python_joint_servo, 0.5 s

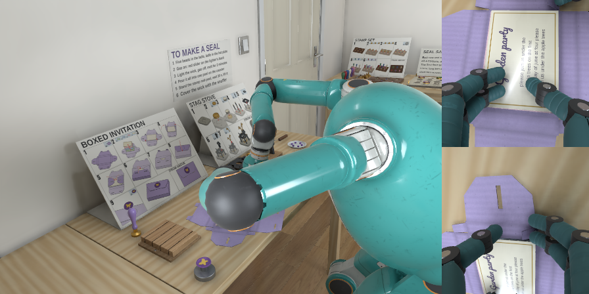R joints 116 39 -87 123 73 -83 -76, 395 1 27, 22 0 -97, -97 -12 -22, 30, tips 0 -24 145, 12 23 146, -12 24 147. L joints 92 89 -82 135 82 -35 75, 408 141 26, 17 -54 -82, -98 -16 -10, 23, tips 0 21 145, 12 -20 146, -12 -19 146. Torso joints 366. Base. Camera 65 953 607, 38 -85 -37, -92 -38 -7
right.servo_j([2.018, 0.686, -1.511, 2.142, 1.282, -1.447, -1.327])
right.gripper.move(0.030)
right.move_thumb(0.000, -0.024, 0.145)
right.move_index(0.012, 0.023, 0.146)
right.move_middle(-0.012, 0.024, 0.147)
left.servo_j([1.605, 1.562, -1.424, 2.354, 1.430, -0.616, 1.311])
left.gripper.move(0.023)
left.move_thumb(0.000, 0.021, 0.145)
left.move_index(0.012, -0.020, 0.146)
left.move_middle(-0.012, -0.019, 0.146)
torso.move(0.366)
base.move(0.000, 0.000, 0.000)

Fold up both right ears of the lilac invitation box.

right.servo_j([2.037, 0.699, -1.490, 2.119, 1.315, -1.452, -1.364])
right.gripper.move(0.029)
right.move_middle(-0.012, 0.022, 0.146)
left.servo_j([1.589, 1.541, -1.441, 2.322, 1.448, -0.614, 1.289])
left.gripper.move(0.033)
left.move_middle(-0.012, -0.039, 0.151)
